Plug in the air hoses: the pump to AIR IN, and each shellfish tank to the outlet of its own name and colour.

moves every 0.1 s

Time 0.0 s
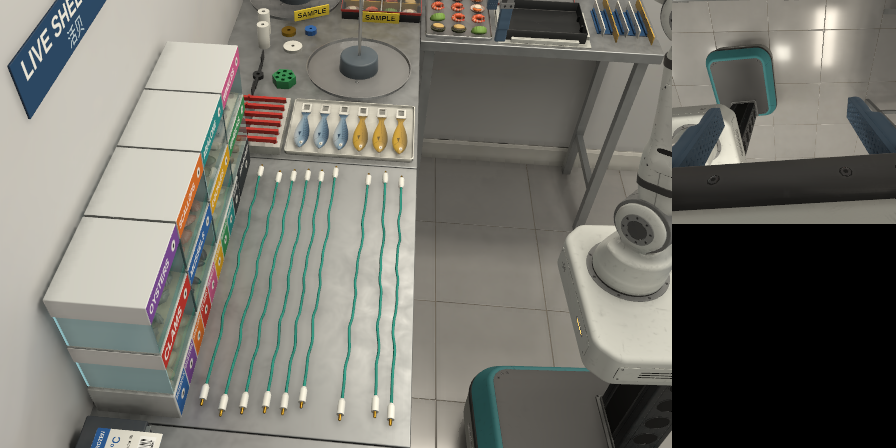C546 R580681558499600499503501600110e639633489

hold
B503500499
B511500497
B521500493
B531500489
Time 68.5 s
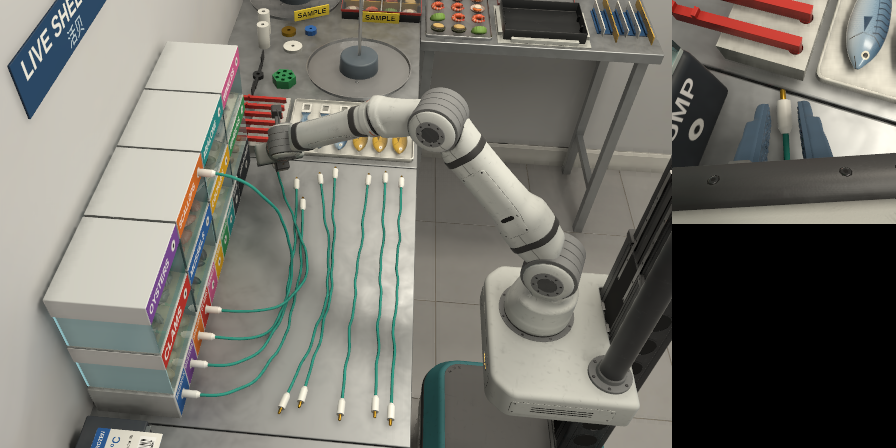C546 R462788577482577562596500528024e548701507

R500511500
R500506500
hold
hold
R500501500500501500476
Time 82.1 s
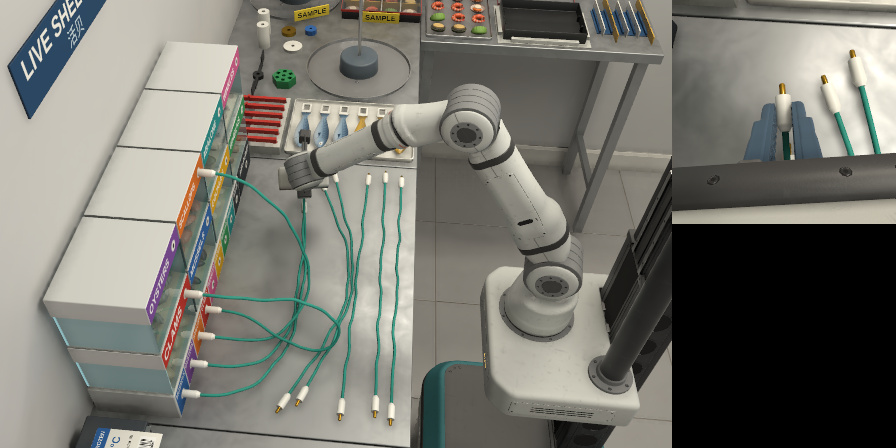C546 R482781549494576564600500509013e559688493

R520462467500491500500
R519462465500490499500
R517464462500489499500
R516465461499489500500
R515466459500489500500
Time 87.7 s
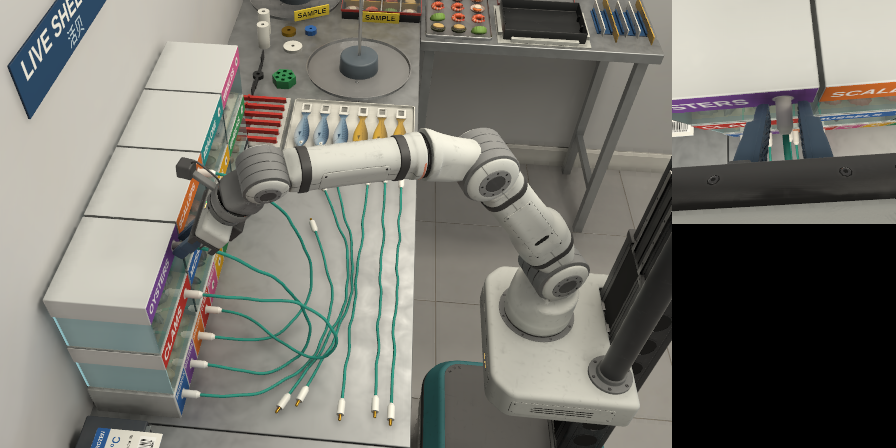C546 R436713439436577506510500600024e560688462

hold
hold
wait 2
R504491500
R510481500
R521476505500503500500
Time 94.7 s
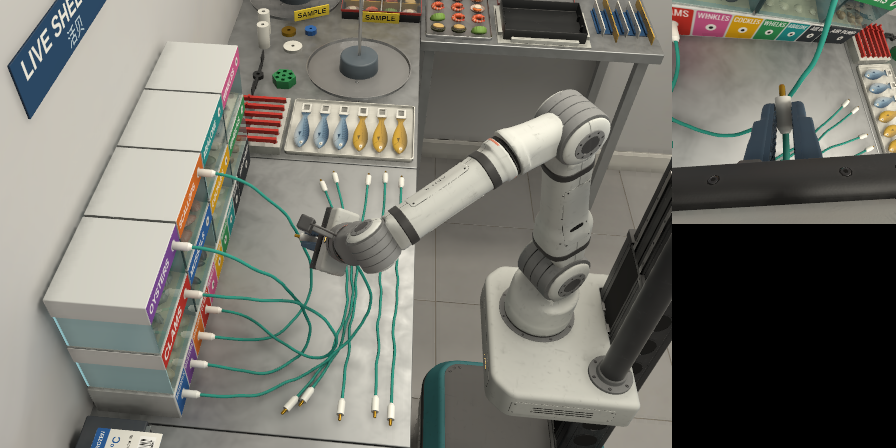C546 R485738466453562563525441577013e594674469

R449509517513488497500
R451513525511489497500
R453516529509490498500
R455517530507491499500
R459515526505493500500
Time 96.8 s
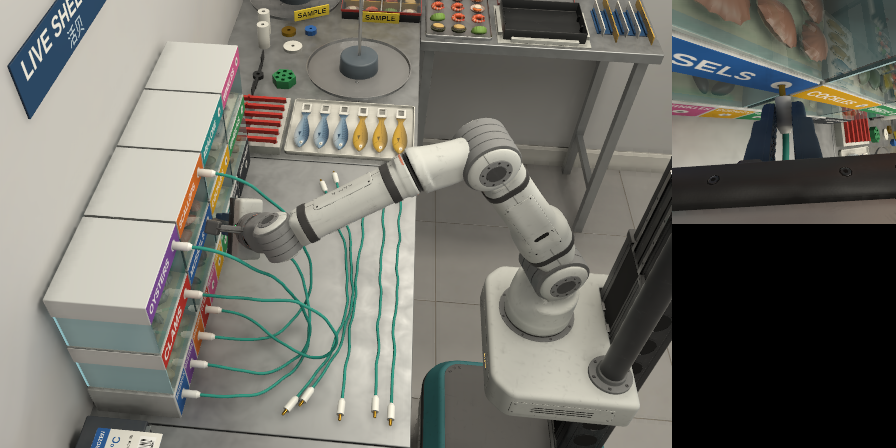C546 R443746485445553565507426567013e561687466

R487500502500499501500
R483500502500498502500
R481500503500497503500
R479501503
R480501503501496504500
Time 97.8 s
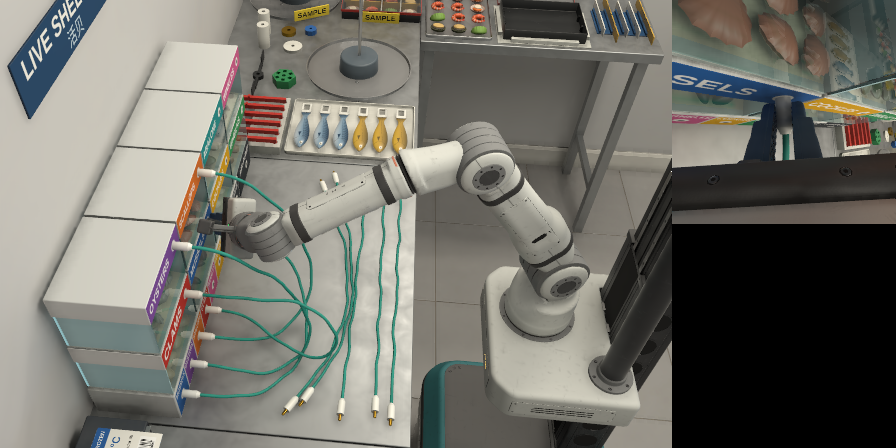C546 R441746485445553565507426567013e559688466

hold
R501500501500500500500
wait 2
R499500500
R498500500500500500511
hold
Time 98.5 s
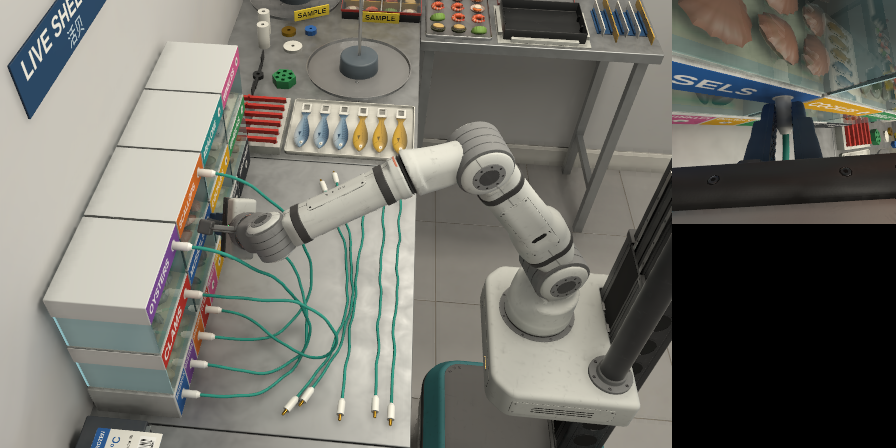C546 R441746485445553565507426567013e559688466

R499500500
hold
hold
hold
hold
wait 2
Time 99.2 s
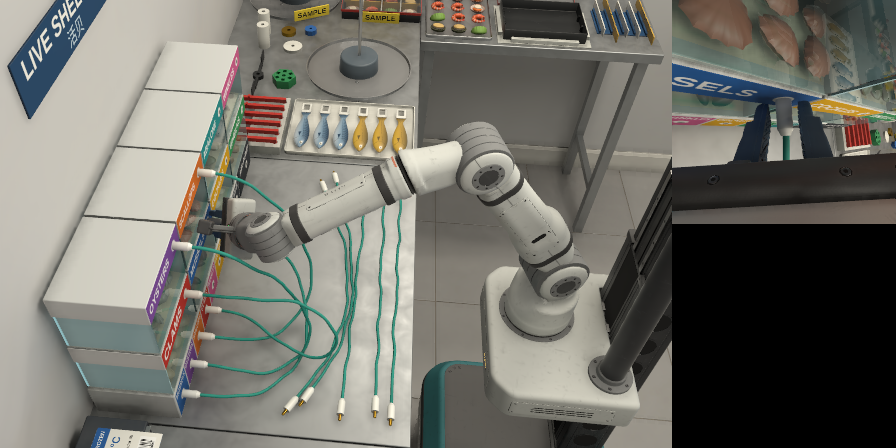C546 R440746485445553565507426567024e559688466

R503493493
R507486485
R516479481499500500500
R523476481497500500500
R532472482495499501500
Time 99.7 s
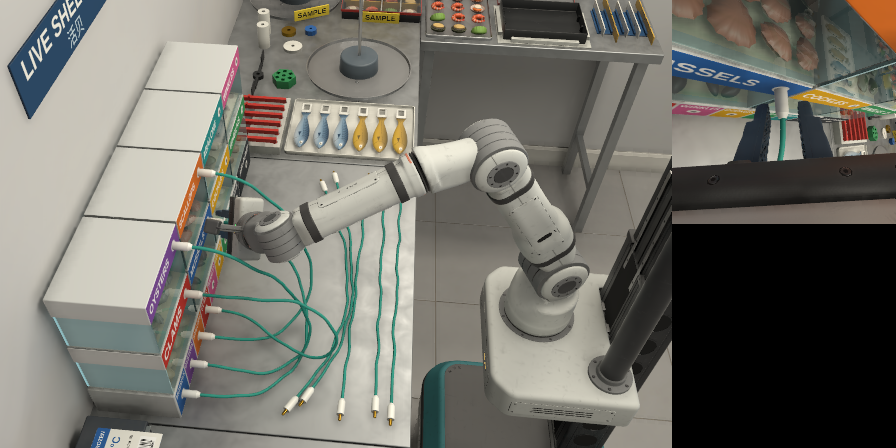C546 R446738478445554563507427568024e565684465

R538471482494499501500
R543472484493500501500
R544475487492501501500
R547480491490502501500
R550485496489504502500
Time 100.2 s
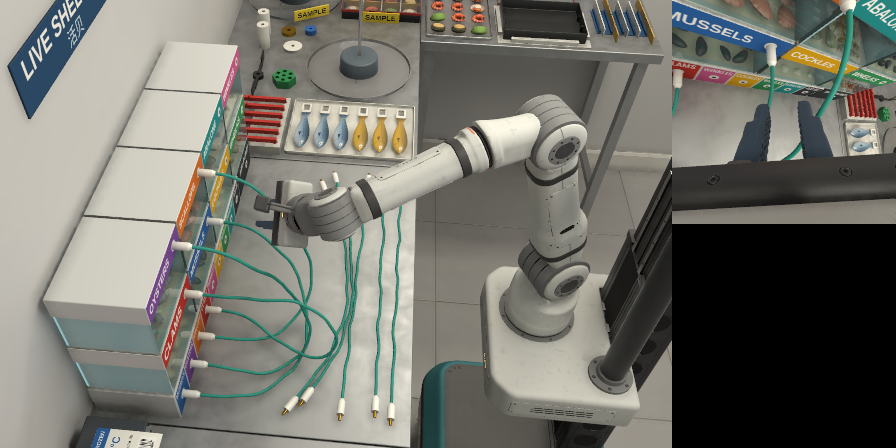C546 R469725470443561555509438578024e588675469

R550495505487507502500
R546506514486509503500
R538517523486512503500
R530524530487513503500
R520530535489514503500
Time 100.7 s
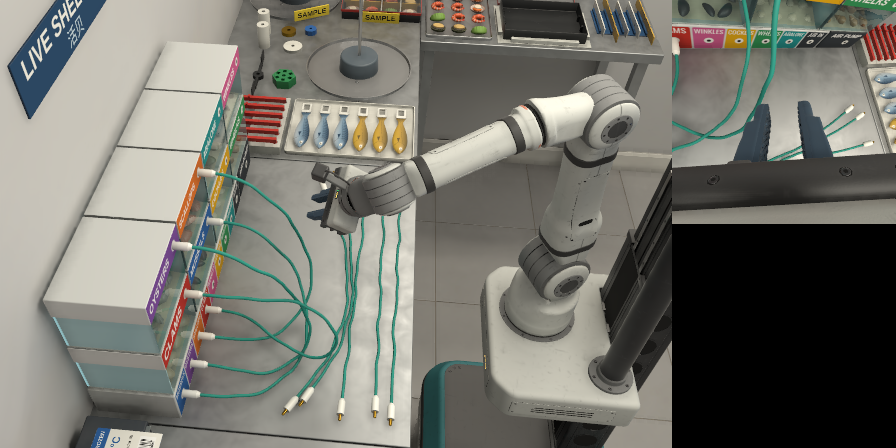C546 R492730478448570549527459587024e609672477

R515533538490515504500
R510534540492516504500
R507533542493516504500
R504534542493516504500
R503533542493516504500
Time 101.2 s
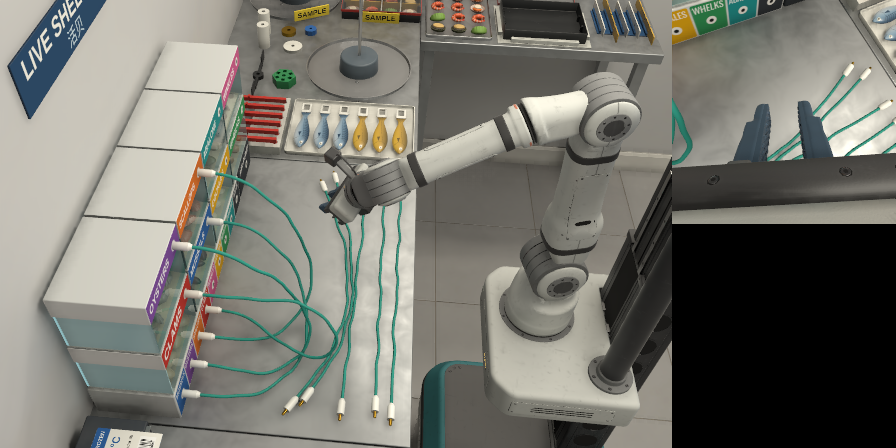C546 R497748500457574552554476580024e608672478

R502532543494516504500
R500531544495517505500
R499531544496517505500
R498530545496517504500
R498528546496517504500
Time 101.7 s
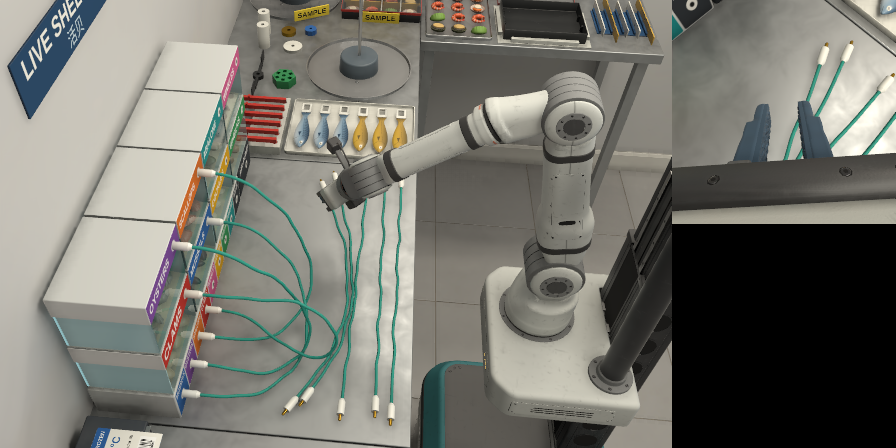C546 R497765524468576556578488561024e595673480

R497527546497517505500
R497526546498517505500
R497524545498517505500
R498523541498515504500
R498520533499511503500
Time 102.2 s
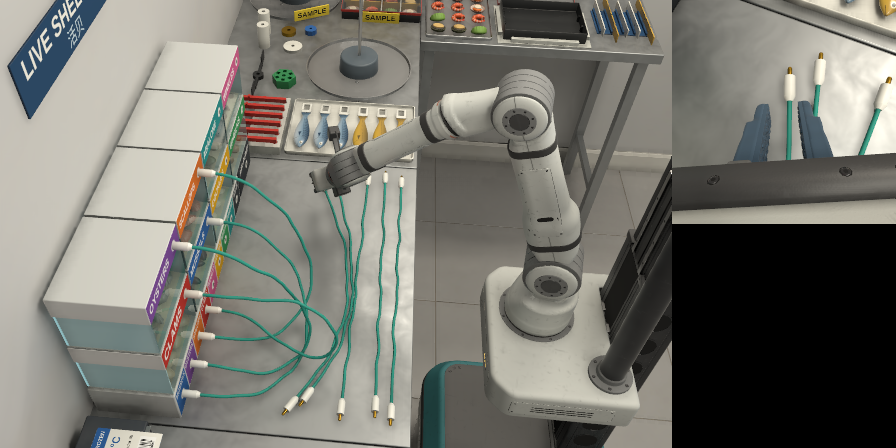C546 R496779548479577560594498534024e578678489

R498512519500506502500
hold
hold
hold
R498505505
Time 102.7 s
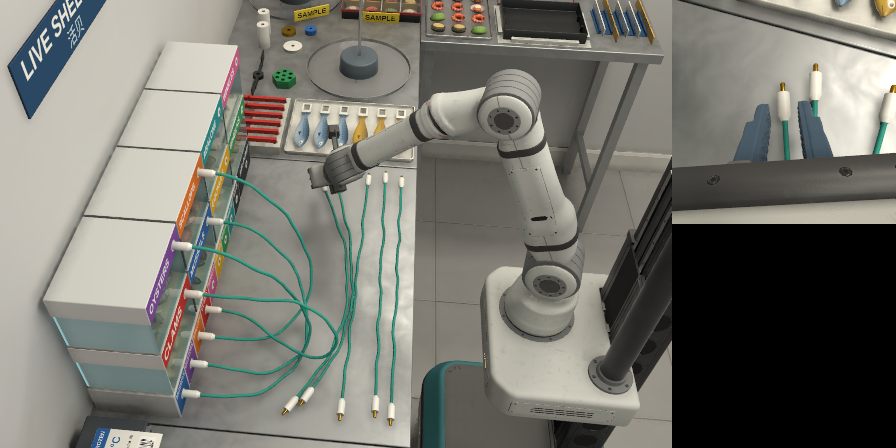C546 R495782553481577562596500529024e575680492

R497511510
R496516512500501500500
R496517509
R498516505
R500513502
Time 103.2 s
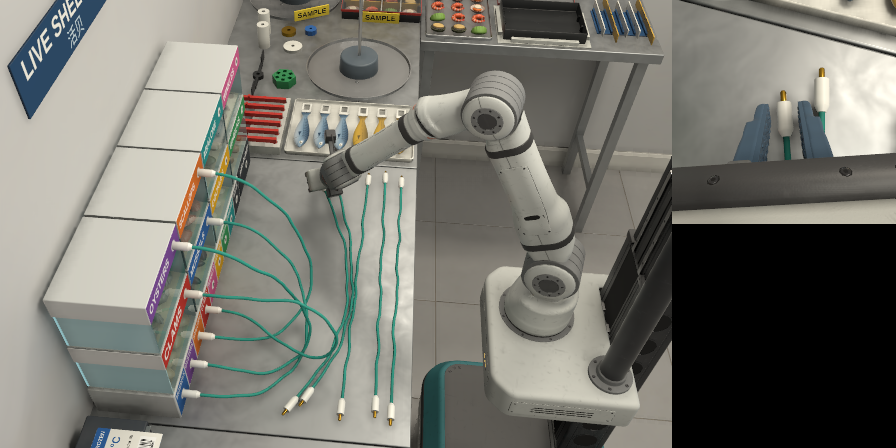C546 R493789557482577562596500528024e568683496

R501508501
R500503500
hold
hold
R500502500500500500476
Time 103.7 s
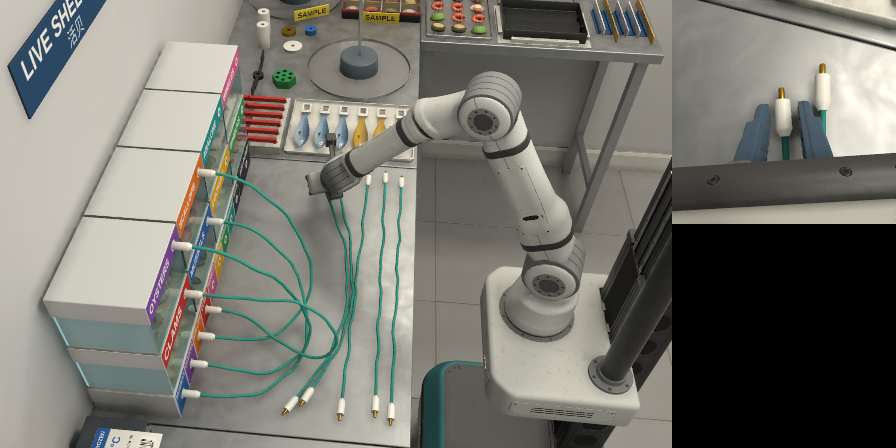C546 R494791558482576562596500528024e567684496

hold
hold
hold
hold
hold
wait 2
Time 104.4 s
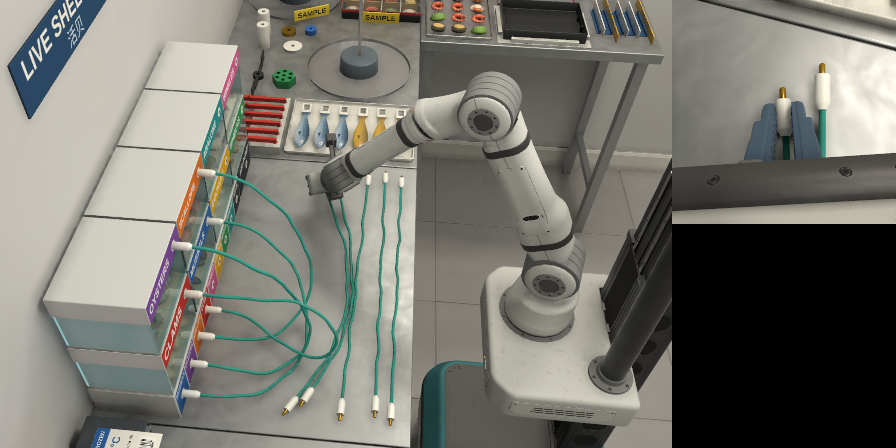C546 R494791557482576562596500528012e567684496

R499492500500496499500
R497482498501492498500
R496477494502488497500
R494479491503485496500
R492481488504484495500
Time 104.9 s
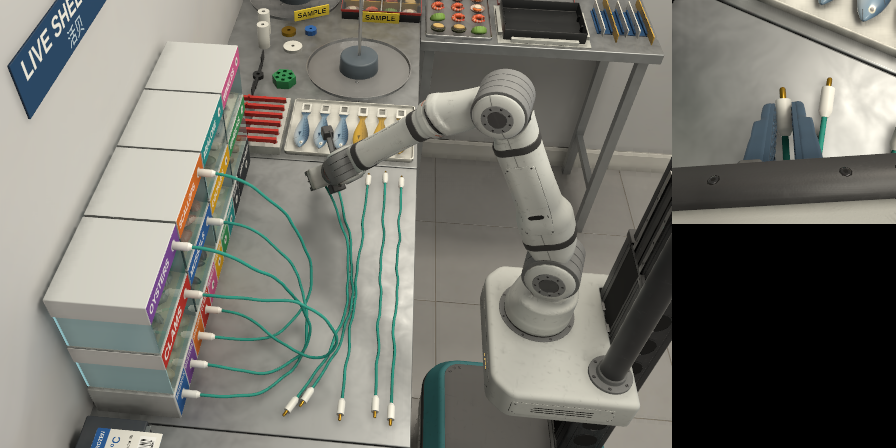C546 R492783555475575561590495544013e573681494

R490483485504483495500
R488487482504483495500
R487489480504483495500
R486491478505483495500
R484493477505483495500
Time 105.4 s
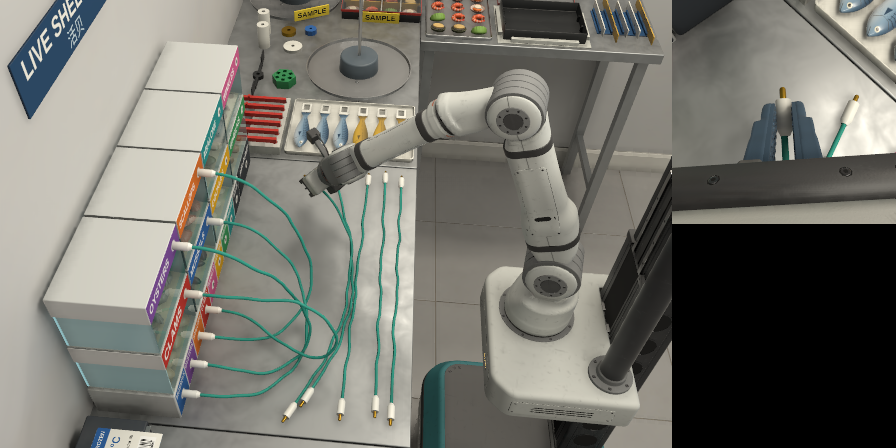C546 R485776545463574557571482568013e578678489

R482497477505483496500
R481500476505482496500
R480503476505482496500
R478505476505483496500
R477509477505483497500
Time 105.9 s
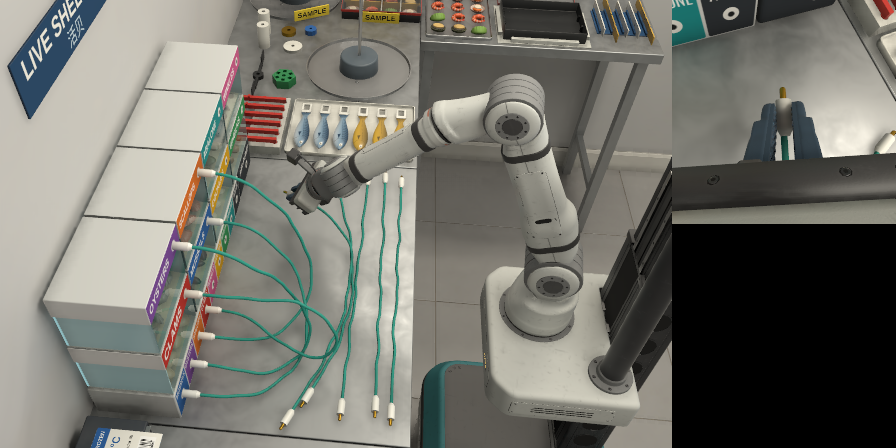C546 R475777533452572550544470585013e575679487

R476512478505483497500
R475514480504483497500
R473516481504483498500
R471516486504485499500
R472514491503488499500
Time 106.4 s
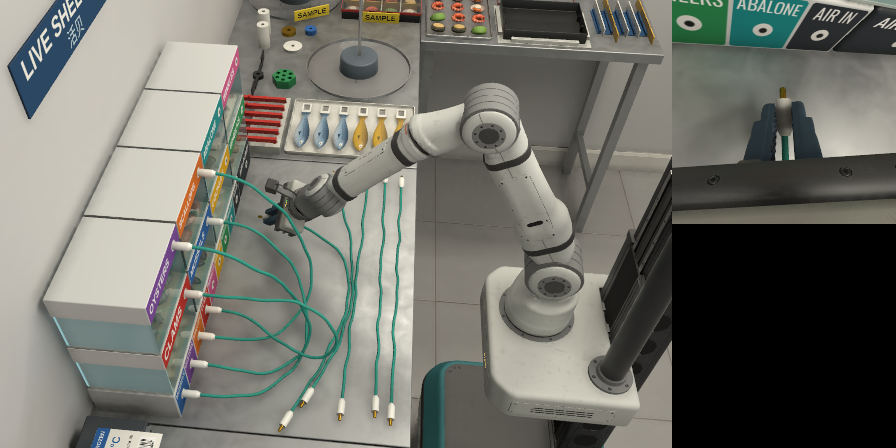C546 R460784523441570540515461591013e565684487

R482509495
R494502498501498500500
hold
hold
R492496501
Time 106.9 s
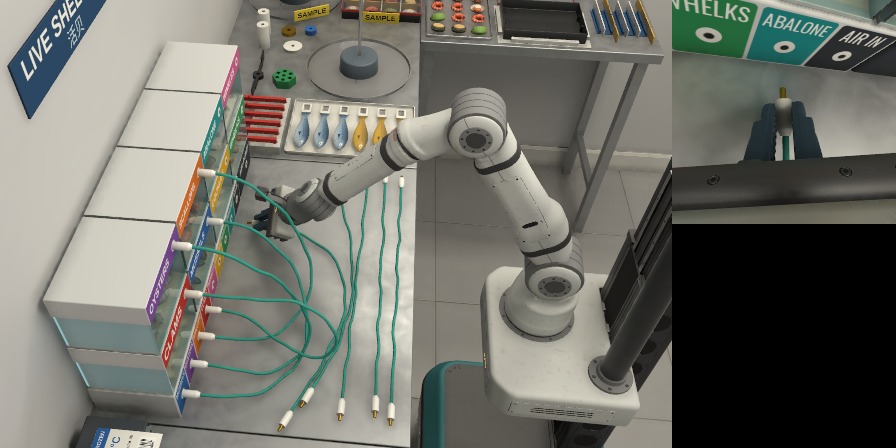C546 R455787521439570538509459591013e561686487

R485492502
R483494502500499500500
R486496501
R488497501500500501500
R490499501
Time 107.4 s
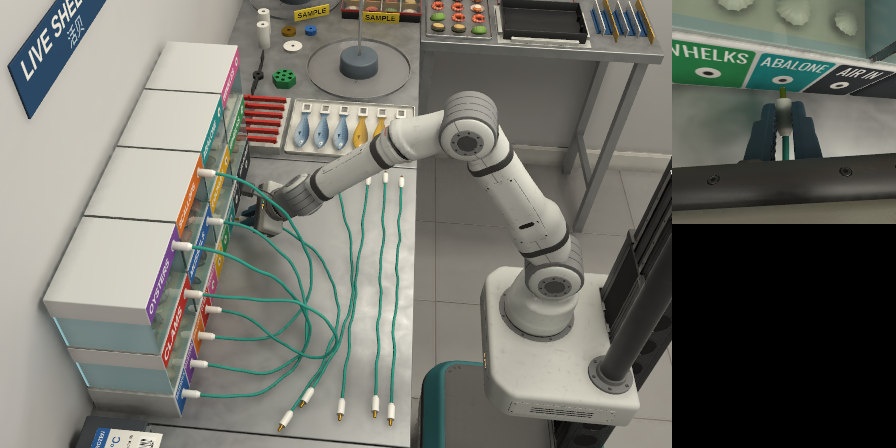C546 R448784522439570537509459591013e557689488

R489499501500500501500
R488500502500499501500
R485499501500499502500
R482499501500499503500
R482499501500498504500
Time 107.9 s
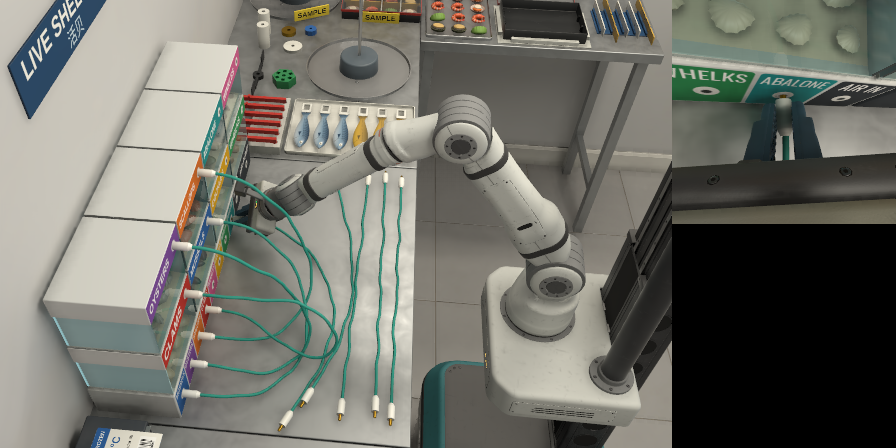C546 R445784523439570537509459591013e554691488

R481499502
hold
R486499501
R495498500501499501500
R503498499500500499500
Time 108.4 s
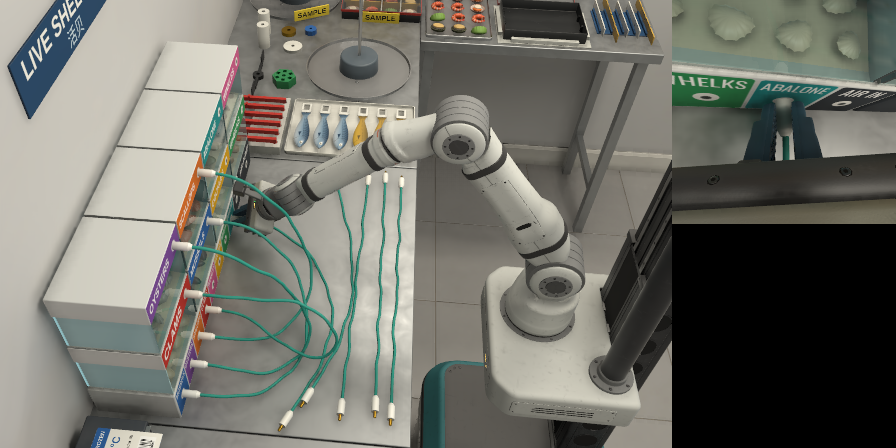C546 R444784523438569537509459591013e554691488

R505498499
hold
hold
R501499499
R499499500500500499511
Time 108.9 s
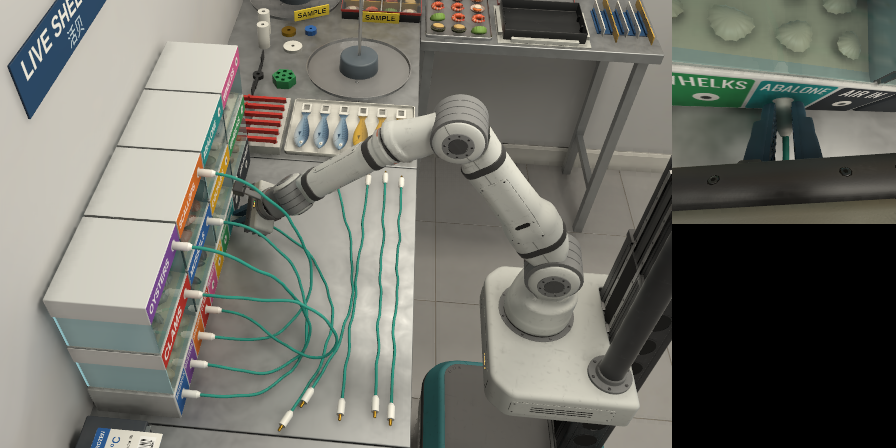C546 R444784523439570537509460591013e554691488

hold
hold
hold
hold
hold
R504492496
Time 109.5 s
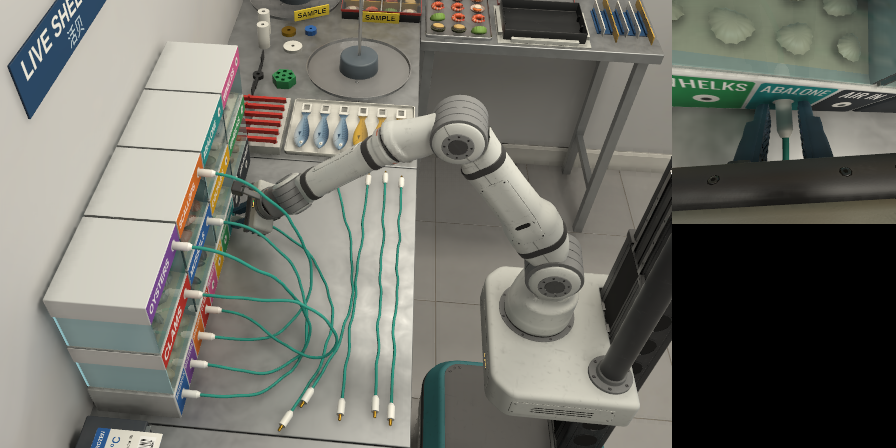C546 R443784523439570537509460591024e554691488

R509483492
R519479489500498501500
R529481488499496500500
R540484486498494500500
R547486484497493500500
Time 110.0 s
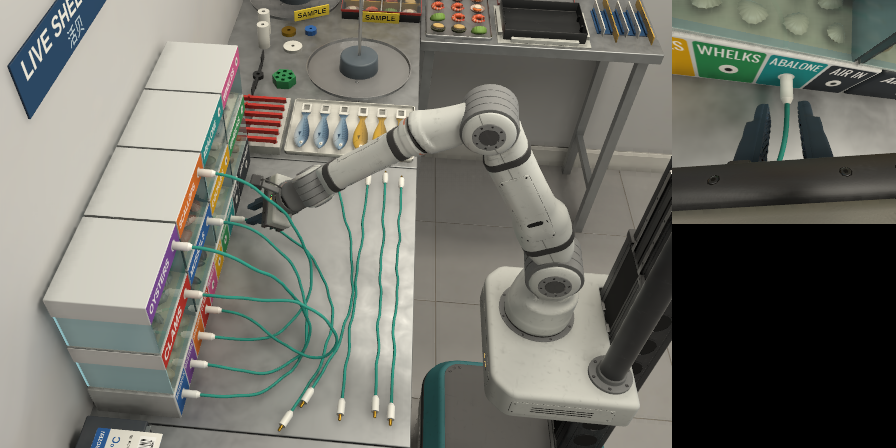C546 R456775517437570533504461592024e568682485

R549489482497492499500
R547491480497491499503
R543493479497492499500
R539494480497493499500
R535494479497493499500
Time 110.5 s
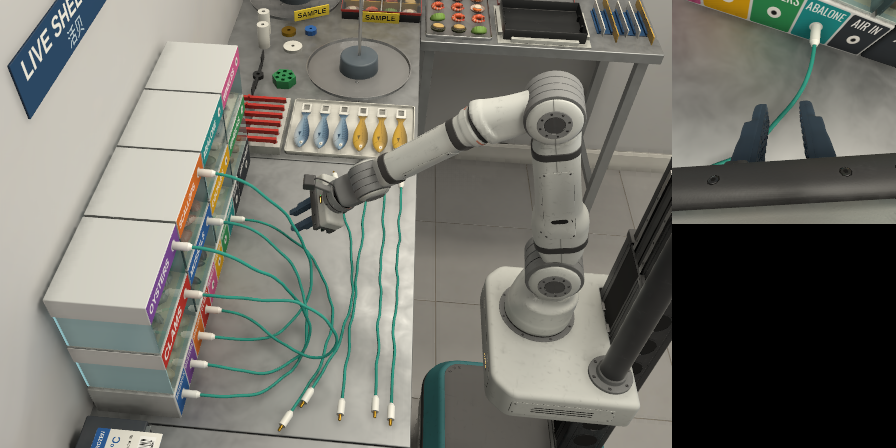C546 R480770506434572519490466593027e592674482

R533494477497493499500
R533493475497493499500
R535493470497492498500
R536491464497492498500
R536491460496491498500
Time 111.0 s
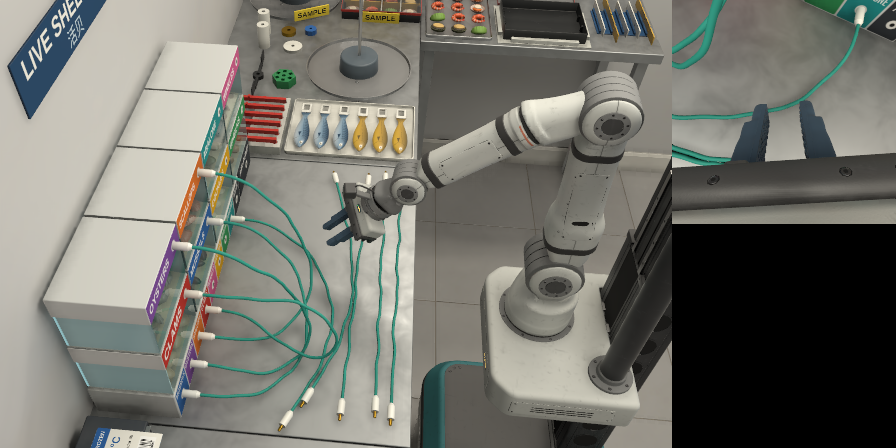C546 R499766491433574506477471593027e614671478

R534491457496491498500
R530491454496491497500
R526491451496491497500
R521491449496491497500
R517492447496491497500
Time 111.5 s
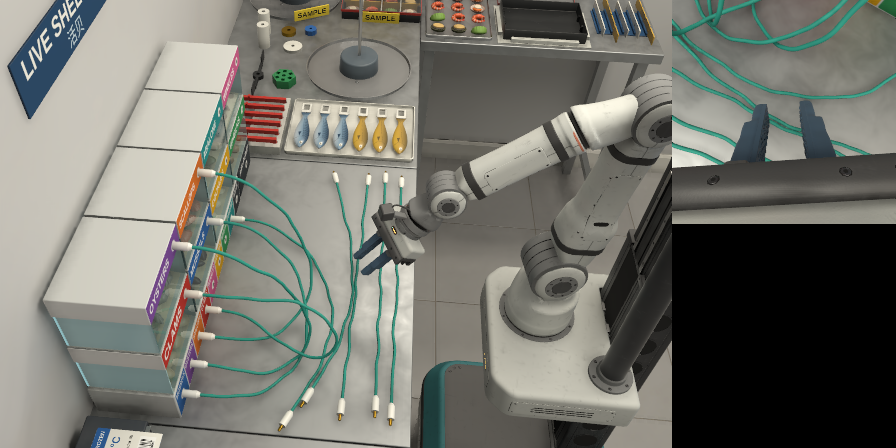C546 R514762467437577490461479589027e633673480

R511493445495492497500
R506495443495492497500
R499497443496492497500
R493500444496492497500
R485502445495492498500
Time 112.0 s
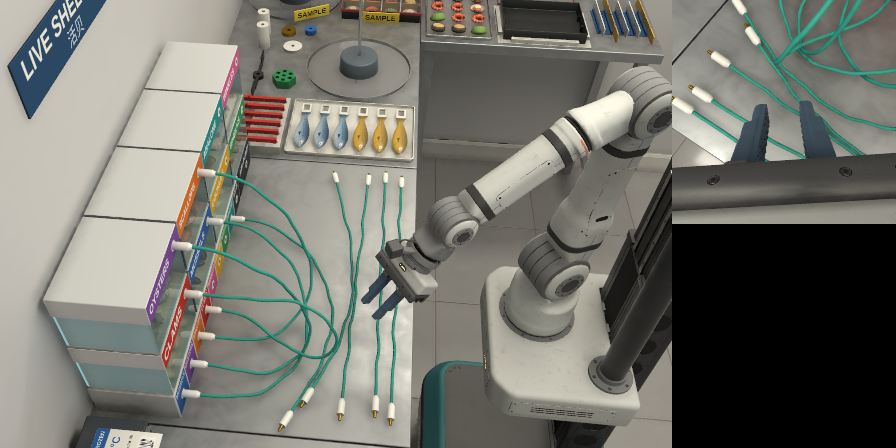C546 R516760438443579476447487584027e626672484

R479505448495493498500
R473509452496493498500
R468512457496494498500
R463517463496495499500
R460520469496495499500
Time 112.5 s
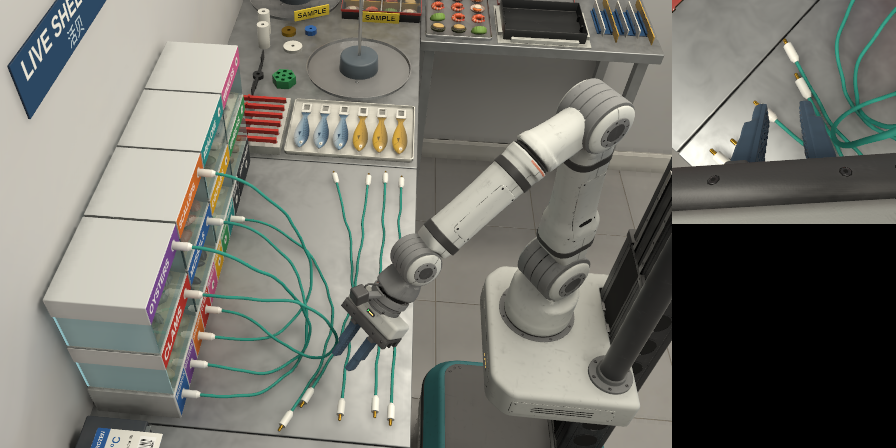C546 R502765414449578464437495578027e602672472

R458524475497495499500
R457527481497496499500
R462529486497497500500
R470528489
R482519494
